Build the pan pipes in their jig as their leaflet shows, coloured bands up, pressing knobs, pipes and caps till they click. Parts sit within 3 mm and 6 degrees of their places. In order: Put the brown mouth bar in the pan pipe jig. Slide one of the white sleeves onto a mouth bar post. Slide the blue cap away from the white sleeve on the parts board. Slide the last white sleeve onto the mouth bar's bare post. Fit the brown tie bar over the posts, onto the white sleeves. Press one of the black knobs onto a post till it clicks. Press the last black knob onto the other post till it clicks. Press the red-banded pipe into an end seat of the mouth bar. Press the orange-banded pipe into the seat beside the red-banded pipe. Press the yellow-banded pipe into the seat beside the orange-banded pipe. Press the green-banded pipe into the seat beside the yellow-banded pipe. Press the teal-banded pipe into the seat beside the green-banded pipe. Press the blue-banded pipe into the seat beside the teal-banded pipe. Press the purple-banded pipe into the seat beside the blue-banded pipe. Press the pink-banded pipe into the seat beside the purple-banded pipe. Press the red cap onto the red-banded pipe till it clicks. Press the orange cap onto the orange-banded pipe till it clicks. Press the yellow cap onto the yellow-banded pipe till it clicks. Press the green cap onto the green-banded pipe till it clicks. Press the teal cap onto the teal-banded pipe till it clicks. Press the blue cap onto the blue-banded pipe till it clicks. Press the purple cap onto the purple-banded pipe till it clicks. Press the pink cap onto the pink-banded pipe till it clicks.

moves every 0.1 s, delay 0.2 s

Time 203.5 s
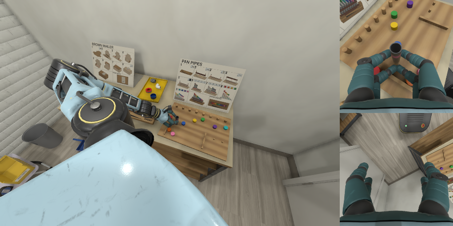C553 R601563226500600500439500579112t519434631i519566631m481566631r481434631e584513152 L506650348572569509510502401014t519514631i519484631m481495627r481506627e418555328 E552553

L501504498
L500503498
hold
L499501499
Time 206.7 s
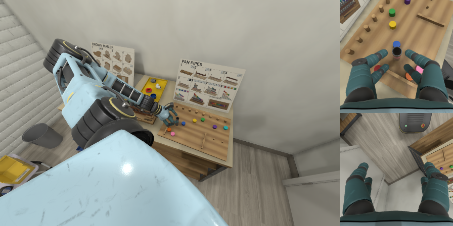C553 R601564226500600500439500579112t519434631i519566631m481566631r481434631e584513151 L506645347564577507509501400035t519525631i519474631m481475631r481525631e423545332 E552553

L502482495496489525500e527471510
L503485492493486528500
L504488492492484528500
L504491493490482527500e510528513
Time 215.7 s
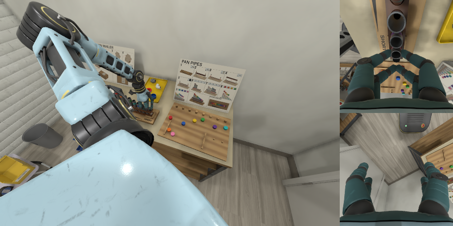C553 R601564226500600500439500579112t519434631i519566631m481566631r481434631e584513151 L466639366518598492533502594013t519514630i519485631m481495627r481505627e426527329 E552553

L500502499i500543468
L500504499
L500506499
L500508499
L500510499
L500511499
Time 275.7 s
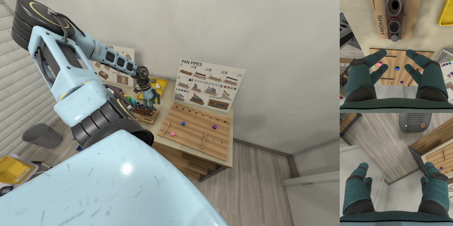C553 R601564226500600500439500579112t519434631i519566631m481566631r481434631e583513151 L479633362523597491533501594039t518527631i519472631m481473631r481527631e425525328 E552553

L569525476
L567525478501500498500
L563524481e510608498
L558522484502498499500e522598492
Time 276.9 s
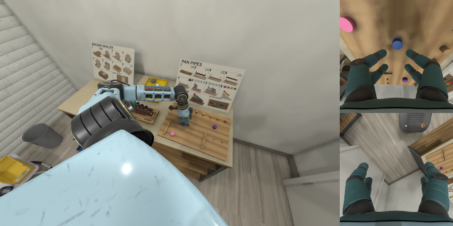C553 R601564226500600500439500579112t519434631i519566631m481566631r481434631e583513151 L525650347524597492533500594039t518527631i519472631m481473631r481527631e439581335 E552553

hold
hold
L499500500
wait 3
L500509500t500497500i500503500m500503500r500496500
L500518501t500490497i500514497m500514497r500485496
L500520500t500496499i500505499m500505499r500495499
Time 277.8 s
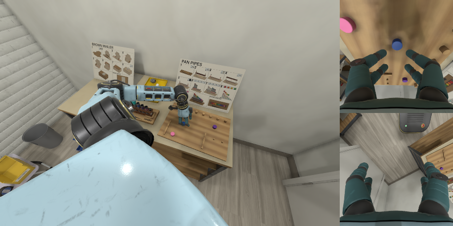C553 R601564226500600500439500579112t519434631i519566631m481566631r481434631e583513151 L525651347524597492533500594039t518527631i519472631m481473631r481527631e439581335 E552553

L500515500t500489497i500516496m500516496r500484495
L499508499t500504502i500496502m500495502r500505502
Lm500494502r500506502
Lt500506501i500493502
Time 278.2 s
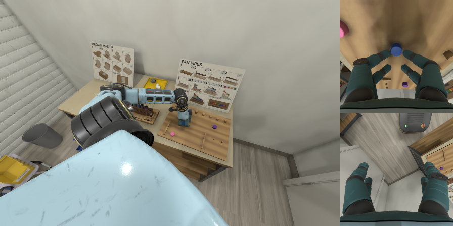C553 R601564226500600500439500579112t519434631i519566631m481566631r481434631e583513151 L525657347524597491533500594021t518519629i519482629m481484629r481515629e440585334 E552553

Lt500503500
Lt500501500i500498500
Lt500495500i500505500m500505500r500495500
L500500499t500490500i500505500m500505500r500495500
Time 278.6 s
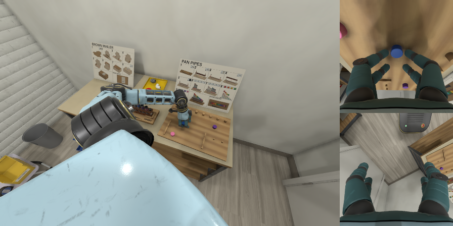C553 R601564226500600500439500579112t519434631i519566631m481566631r481434631e583513151 L525657347524597492533500594033t518525631i519476631m481476631r481523631e440585334 E552553

L501501500t500495500i500505500m500505500r500495500
Lt500495500i500505500m500505500r500495500
Lt500499499i500505499m500503499r500497499
Lt500495498i500510497m500508497r500492497
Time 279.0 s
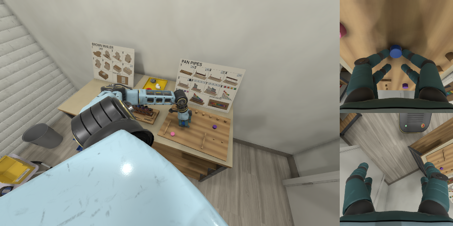C553 R601564226500600500439500579112t519434631i519566631m481566631r481434631e583513151 L526658347524597492533500594023t518518631i519479631m481482631r481518631e441585334 E552553

Lt500491496i500515494m500512495r500488495
L499498499m500511495r500489495
L499495499t500490497i500515495m500509497r500492497
L497485500m500504499
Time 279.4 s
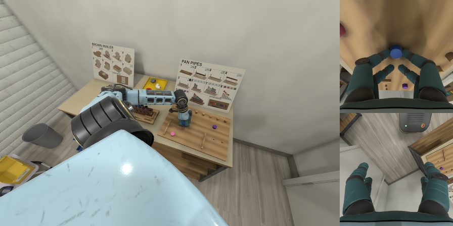C553 R601564226500600500439500579112t519434631i519566631m481566631r481434631e583513151 L526658347524597492533500594020t518518630i519481631m481490628r481510628e441585334 E552553

L491474502
L474464507499500499500
L454460512
L439461516499501500500
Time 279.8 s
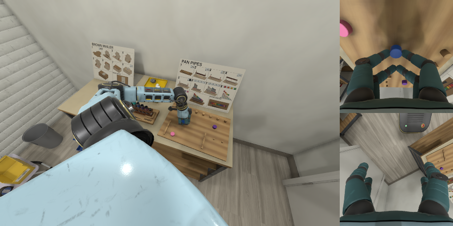C553 R601564226500600500439500579112t519434631i519566631m481566631r481434631e583513151 L524652348524597492533500594020t518517630i519481631m481493627r481507627e439582334 E552553

L432464518e492370503
L428468520e500385489
L424470524e494417475
L420473526
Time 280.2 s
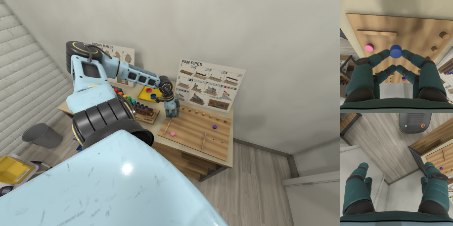C553 R601564226500600500439500579112t519434631i519566631m481566631r481434631e584513151 L504639353525596491534500594020t518517630i519481631m481493627r481507627e430548338 E552553

L419476525500499500500
L420481524
L426484522
L440490517
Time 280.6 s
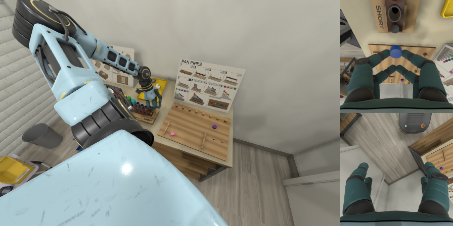C553 R601563226500600500439500579112t519434631i519566631m481566631r481434631e583513151 L476630362525596492533500594020t518517630i519481631m481493627r481507627e426524328 E552553

L457495511
L476499505
hold
hold
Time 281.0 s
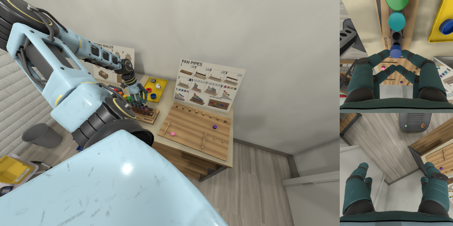C553 R601563226500600500439500579112t519434631i519566631m481566631r481434631e584512151 L457627368525596491533500594020t518517630i519481631m481493627r481507627e421522321 E552553

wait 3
Lt500492497i500516494
hold
hold
L494500502t500484494i500527488m500513493r500487493
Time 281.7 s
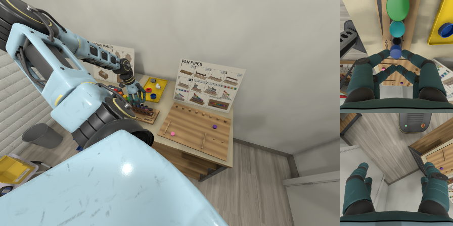C553 R601563226500600500439500579112t519434631i519566631m481566631r481434631e584512151 L455627369525596491533500594020t518517630i519481631m481493627r481507627e420522321 E552553

L489502504t500475488i500539476m500525483r500475483
L489504504t500471484i500543471m500529478r500471478
L493507502t500471484i500543470m500529478r500471478
L497508500
L499509499
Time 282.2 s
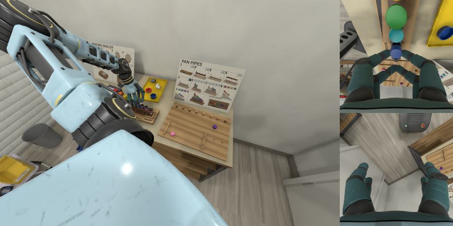C553 R601563226500600500439500579112t519434631i519566631m481566631r481434631e584512151 L452628370525596491533500594018t518516630i519482631m481495626r481505626e420524322 E552553

L500510499
L500512498
L500512498
L501511498
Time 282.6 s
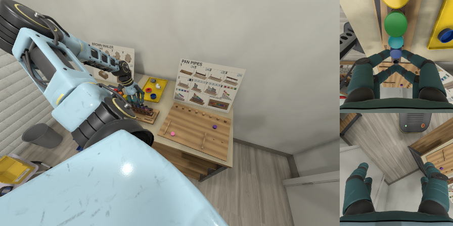C553 R601563226500600500439500579112t519434631i519566631m481566631r481434631e584512151 L452631370525596491533500594018t518516630i519482631m481495626r481505626e420525323 E552553

L501510498
hold
hold
hold
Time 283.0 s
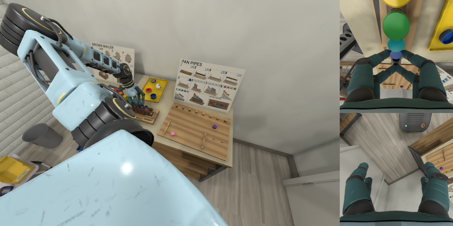C553 R601564226500600500439500579112t519434631i519566631m481566631r481434631e583513152 L452633371524597492533500594018t518516630i519482630m481495626r481505626e420527325 E552553

hold
L500504499t500477489i500534481m500523485r500478485
L499501499t500492497i500513496m500508496r500492496
L499499500t500501500i500499500m500499500r500501500
L499498499t500503500i500497500m500497500r500503500
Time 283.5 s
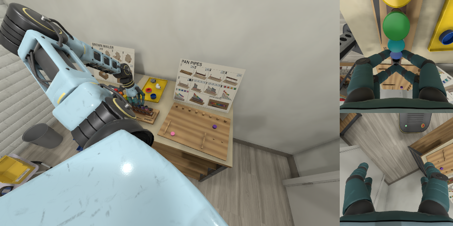C553 R601564226500600500439500579112t519434631i519566631m481566631r481434631e583513152 L452633371524597492533500594018t518516630i519482630m481495627r481505626e420526325 E552553

L500498499t500505500i500495500m500495500r500505500
L500495499t500511500i500490500m500485502r500515502
L501487499t500510501m500484503r500517503
L504479498t500505501i500496500m500485503r500515503
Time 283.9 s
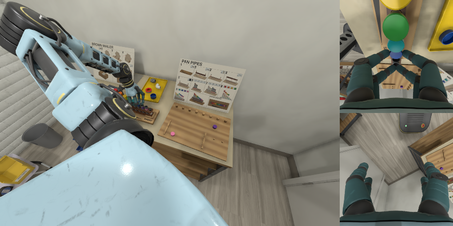C553 R601563226500600500439500579112t519434631i519566631m481566631r481434631e584512151 L452633370524597491533500594027t518521630i519478631m481491627r481509627e420526323 E552553

L517477494r500510502
L534481490m500495501
L554491486m500497501r500503501
L568501483
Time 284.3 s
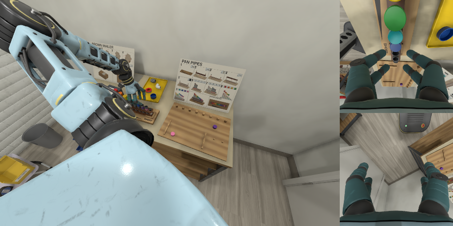C553 R601563226500600500439500579112t519434631i519566631m481566631r481434631e584512151 L456626369525597491533500594040t518528631i519472631m481475630r481525630e421521321 E552553

L576509481e518511524
L579513480e519520528
L579516479e520531531
L577517479500500499500e518544531
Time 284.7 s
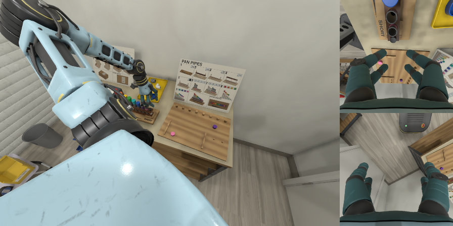C553 R601563226500600500439500579112t519434631i519566631m481566631r481434631e583512152 L476627365524597491533500594039t518528631i519472631m481473631r481527631e426522326 E552553

L566515482e511555525
L553512486e500575515
L542510490e491603499
L540510492
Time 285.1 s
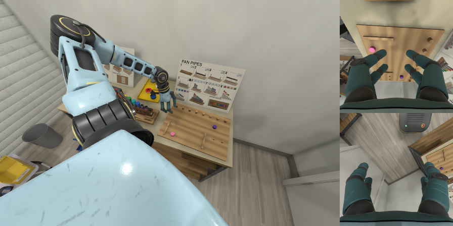C553 R601564226500600500439500579112t519434631i519566631m481566631r481434631e583513151 L502633358523597490534502594039t518528631i519472631m481473631r481527631e432536337 E552553

L552514489501498499500
L568518484
L580520480
L583519478
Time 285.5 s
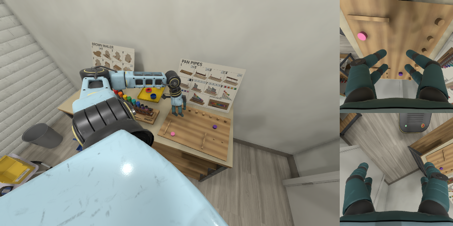C553 R601563226500600500439500579112t519434631i519566631m481566631r481434631e584513151 L518637354524596490533501594039t518528631i519472631m481473631r481527631e433572336 E552553

L581518478
L579517478502501499500
L576516479
L571515481
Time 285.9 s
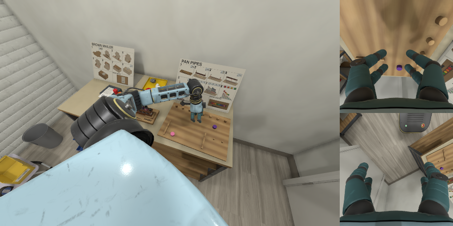C553 R601564226500600500439500579112t519434631i519566631m481566631r481434631e583512151 L545644348524597490533502595039t518528631i519472631m481473631r481527631e458593334 E552553

L556510485
L539506490
L520502494
hold
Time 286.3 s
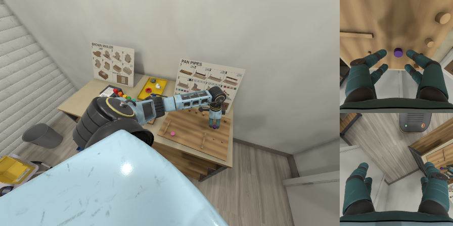C553 R601564226500600500439500579112t519434631i519566631m481566631r481434631e583513151 L572650341524597490533501594039t518528631i519472631m481473631r481527631e485596328 E552553

hold
hold
hold
L500500500
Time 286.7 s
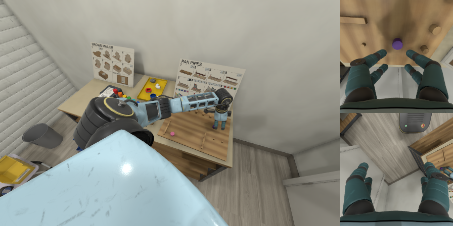C553 R600564226500600500439500579112t519434631i519566631m481566631r481434631e583513151 L575650340524597491533500594039t518528631i519472631m481473631r481527631e487596327 E552553

Lt500499500m500501500
L500506500t500497499i500505499m500505499r500495499
L499516501t500488497i500518495m500518495r500482495
L499521501t500496499i500507499m500507498r500493499
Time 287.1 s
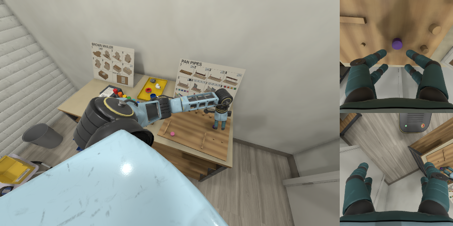C553 R601564226500600500439500579112t519434631i519566631m481566631r481434631e583513151 L576650340525597491533500594039t518527631i519472631m481473631r481527631e487596327 E552553

L499518501t500488497i500518495m500518494r500482495
L499511500501499500500t500504502i500493503m500492503r500507503
Lt500505502m500491503
Lt500507502i500490503
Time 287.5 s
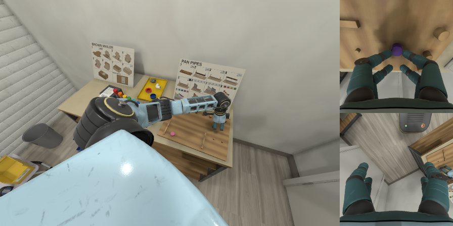C553 R601564226500600500439500579112t519434631i519566631m481566631r481434631e583513151 L576656341524597491533500594017t518518629i519485628m481487627r481513628e488597326 E552553

hold
Lt500501500i500498500r500503500
hold
Lt500499500
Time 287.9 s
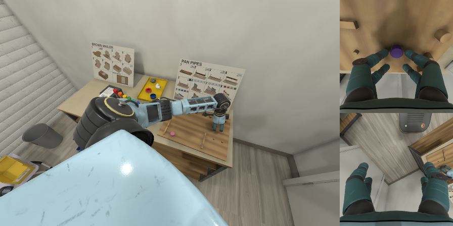C553 R601564226500600500439500579112t519434631i519566631m481566631r481434631e583513151 L576658340524597492533500595034t518525631i519475631m481476631r481523631e488597326 E552553

L499499500
hold
L499499501
L498499500
hold
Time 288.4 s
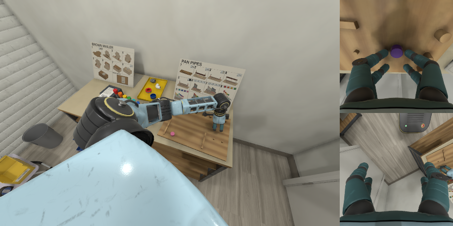C553 R601564226500600500439500579112t519434631i519566631m481566631r481434631e583513151 L576657341524597492533500595032t518524631i519476631m481476631r481524631e488597326 E552553

hold
hold
L500500500t500495500i500505500m500505500r500495500
L500501500
Lt500495500m500505500
